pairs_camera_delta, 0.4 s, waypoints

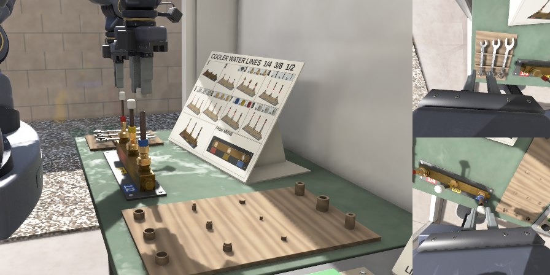R -132 -102 892, -1 97 25, 73 18 -66, 21. L -265 -165 1328, -1 97 25, 34 24 -91, 24. Base. Camera 1131, 1 -97 -26

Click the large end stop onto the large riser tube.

R: position x=+0 y=+8 z=+2 grip=-6 | L: position x=+0 y=+0 z=+0 rotation rx=+0.0 ry=+0.0 rz=+0.1 | base forward=+0 left=+0 turn_left=+0.0
